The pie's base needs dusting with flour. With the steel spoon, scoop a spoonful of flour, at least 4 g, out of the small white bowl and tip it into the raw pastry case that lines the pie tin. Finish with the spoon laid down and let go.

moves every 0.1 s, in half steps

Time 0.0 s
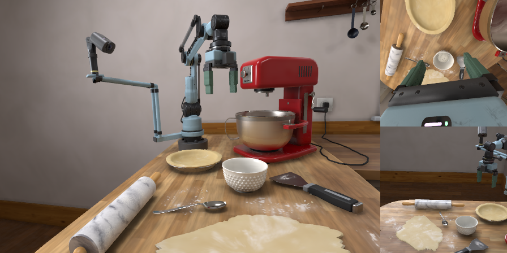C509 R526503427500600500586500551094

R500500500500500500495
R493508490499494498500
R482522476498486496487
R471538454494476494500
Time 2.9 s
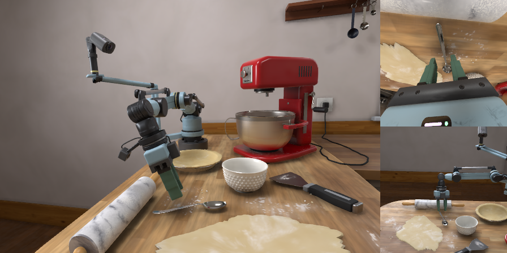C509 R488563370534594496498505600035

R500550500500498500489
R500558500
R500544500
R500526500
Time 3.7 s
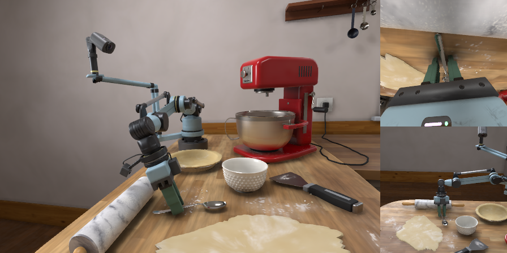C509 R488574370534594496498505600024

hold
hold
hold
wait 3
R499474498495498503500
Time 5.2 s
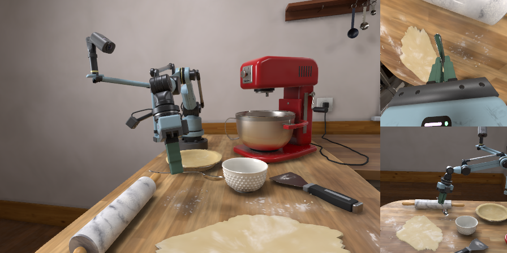C509 R489547368512594469479533592009

R521438509469486526500
R527450517468486524500
R534460525469486526500
R540468533470486525500
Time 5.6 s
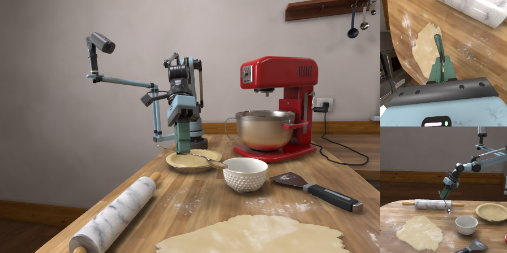C509 R494537371500587450463546581009

R545474537472486524500
R547476540469484523500
R550478541470484525500
R548480542470486525500
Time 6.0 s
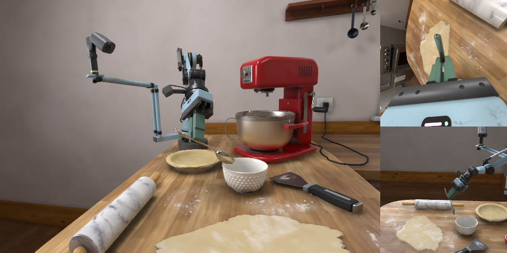C509 R503532378493574433448554566009

R551480543470486525500
R550482546469486523500
R550484546471486522500
R542486539476488520500
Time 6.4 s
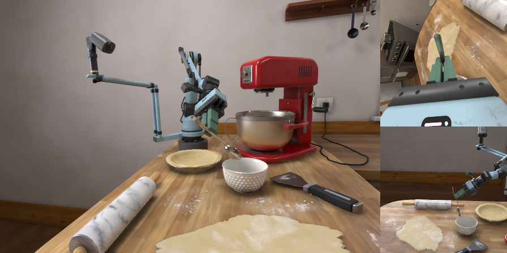C509 R512528387489558419433556549009

R532490530481492515500
R518494516489496508500
hold
hold
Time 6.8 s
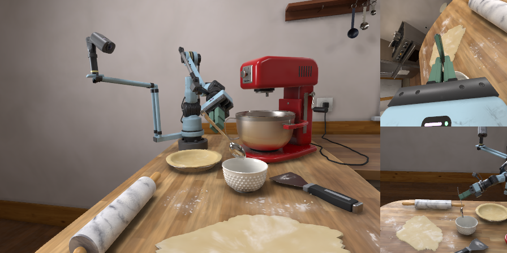C509 R517527391488549414428555541009

hold
hold
R500532496503502501500
R499562494505504502500
R498584492506504503500
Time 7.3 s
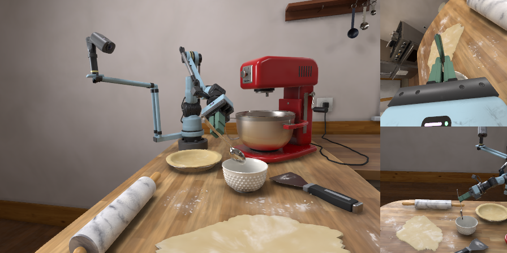C509 R516532390487550415428554543009

R498582492506504503500
R502570495
R505552502503502501500
R506536511
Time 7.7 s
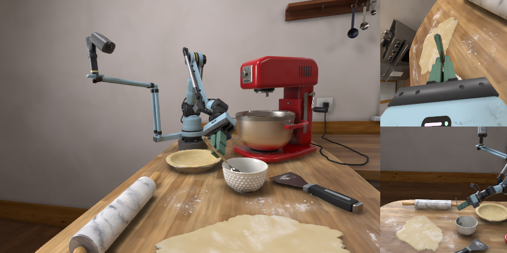C509 R517546389484552416428552546009

R507524517502500495500
R504516525501500488500
R503512530500500484500
R500510534501504486500
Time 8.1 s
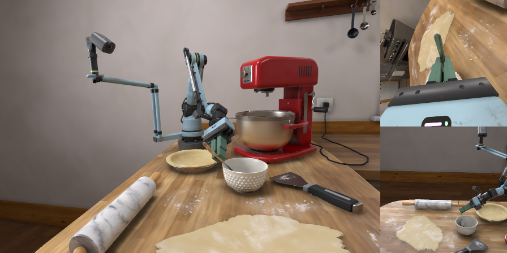C509 R517550394487553416431556546009

R502508533505506488500
R505506534508506493500
R507502535509508495500
R508500532509510495500
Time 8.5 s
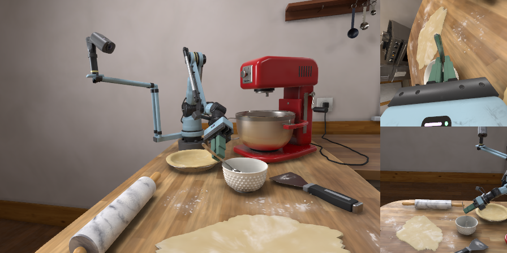C509 R518551400487557419436558551009

R505498527512514493500
R505500518517518486500
R503504510522522481500
R503506505526524477500
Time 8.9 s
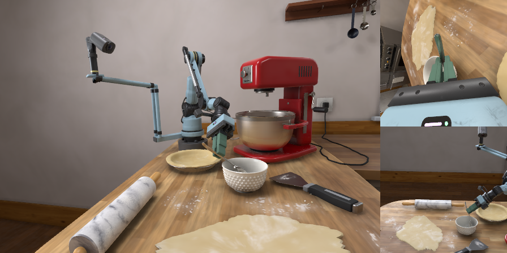C509 R519551404483567428448556564009

R499506503527524479500
R497504504530522479500
R495504503531522481500
R493504504532522483500
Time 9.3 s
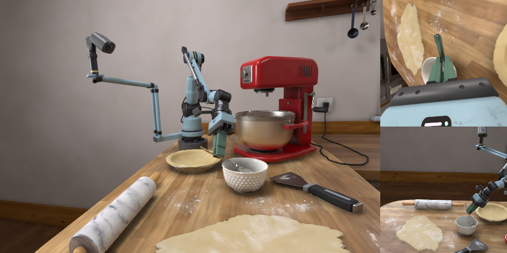C509 R519552405483582445466547581009

R493504504532522483500
R494504506532520480500
R493504504531520478500
R495506503531518478500
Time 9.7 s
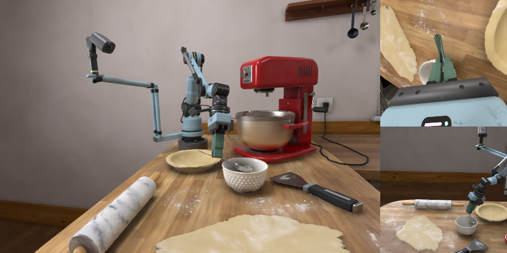C509 R517553406488593466484531593009

R496506505533516477500
R496508505531514474500
R497506504529512473500
R501500502527510474500
